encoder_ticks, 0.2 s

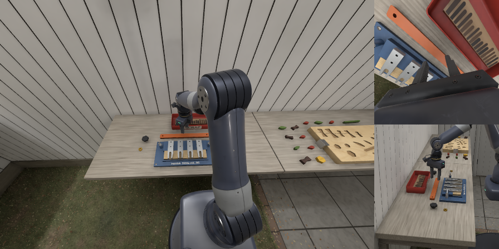R joints -18 38 83 0 58 -42, 511 147 84, 0 0 -100, 87 -49 0, 44. Torso joints 499. Base. Camera 20 151 673, 66 -3 -75, -4 -100 0
1842,2484,2993,2046,2713,1566,44,499,0,0,2048

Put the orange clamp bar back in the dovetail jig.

1843,2490,2997,2046,2704,1316,44,499,0,0,2048
